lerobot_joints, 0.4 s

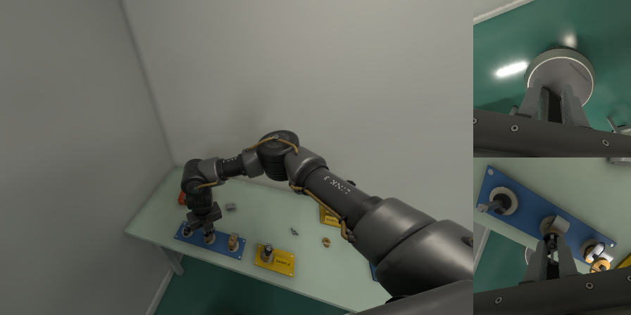R joints 80 -6 -108 79 -72 -7 -20, 466 25 92, 0 0 -100, 26 -97 0, 16. L joints -32 16 -17 135 21 -100 -147, 190 260 19, 0 0 -100, 50 -87 0, 30. Torso joints 825. Base. Camera 132 -17 748, 73 -15 -67, -21 -98 0
{"right_j1.pos": 79.5, "right_j2.pos": -5.7, "right_j3.pos": -107.7, "right_j4.pos": 78.9, "right_j5.pos": -71.9, "right_j6.pos": -6.9, "right_j7.pos": -20.0, "right_grip.pos": 14, "left_j1.pos": -32.4, "left_j2.pos": 16.0, "left_j3.pos": -17.3, "left_j4.pos": 135.2, "left_j5.pos": 20.7, "left_j6.pos": -100.2, "left_j7.pos": -147.1, "left_grip.pos": 27, "t1.pos": 825.3, "forward.pos": 0.0, "left.pos": 0.0, "turn_left.pos": 0.0}

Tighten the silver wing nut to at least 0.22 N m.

{"right_j1.pos": 79.2, "right_j2.pos": -5.7, "right_j3.pos": -107.4, "right_j4.pos": 78.8, "right_j5.pos": -72.0, "right_j6.pos": -7.6, "right_j7.pos": 31.1, "right_grip.pos": 0, "left_j1.pos": -32.4, "left_j2.pos": 16.1, "left_j3.pos": -17.4, "left_j4.pos": 135.1, "left_j5.pos": 20.7, "left_j6.pos": -100.2, "left_j7.pos": -147.1, "left_grip.pos": 27, "t1.pos": 825.4, "forward.pos": 0.0, "left.pos": 0.0, "turn_left.pos": 0.0}
